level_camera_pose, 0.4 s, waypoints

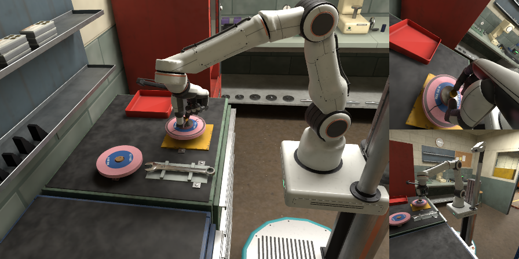R -62 595 899, -2 100 0, 35 0 94, 11, tips 24 43 155, 25 90 157, 8 61 105, -14 57 94, -31 56 85. Base. Camera 667, -3 57 82, 100 5 0
R484649475498600500535500594011t500500500i500500500m500500500r500500500l500500500 B500500500

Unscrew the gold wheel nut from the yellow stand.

R484649475498600500573501569011t500501500i500499500r500500499
